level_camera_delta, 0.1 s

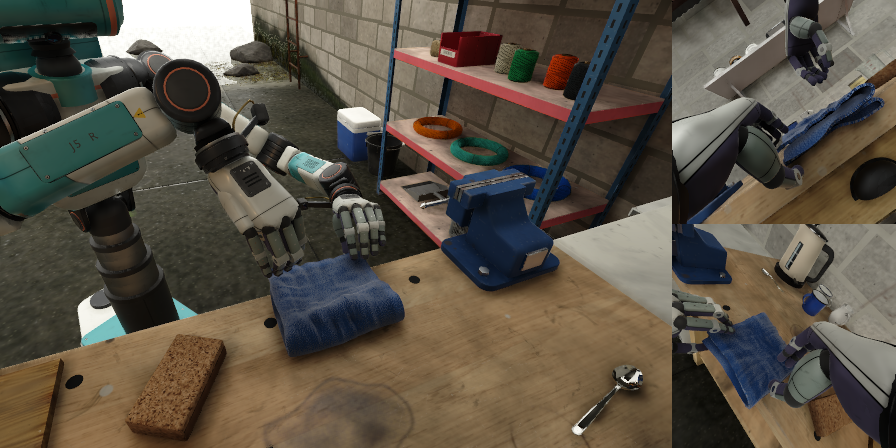R -69 314 377, 7 99 8, 73 0 -68, 30, tips 15 25 122, 21 70 123, 4 70 123, -12 71 119, -28 72 108. L 38 388 450, 14 55 -82, -10 83 55, 54, tips 15 -11 122, 21 -80 123, 4 -81 123, -13 -81 120, -28 -83 106. Camera 566, 1 58 82, 100 -2 0

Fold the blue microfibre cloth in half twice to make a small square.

R500500500500500500501t500499500i500500500m500500500r500500500l500500500 L501494499506500501488t501486498i500507500m500504499r500501500l500501500
